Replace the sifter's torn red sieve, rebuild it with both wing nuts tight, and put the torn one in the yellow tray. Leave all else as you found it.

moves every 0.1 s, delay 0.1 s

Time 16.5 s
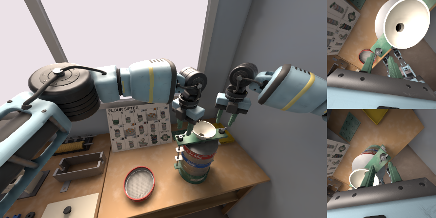C535 R567589346500600500591500458038e618543288 L521589336500600500564500423039e451529306

R503515501500516500500 L496515502
R503514502500516500500 L496515503
R503515501500516500500 L496515502
R503515501500516500500 L497514501501500500500
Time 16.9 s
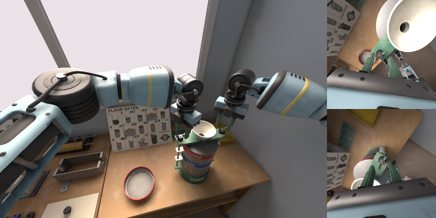C535 R568595346500600500579500438038e618546288 L520595337500600500564500423039e450532307

R503514501500515500500 L497512502
R503511501500513500500 L498509502
R502507500500508500500 L499505501
hold
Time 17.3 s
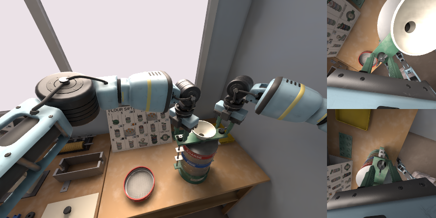C535 R569600346500600500566500425038e619548287 L519599338500600501564501423039e449534308

hold
R499500500500500500462 L500500500500500500462
hold
L500500500
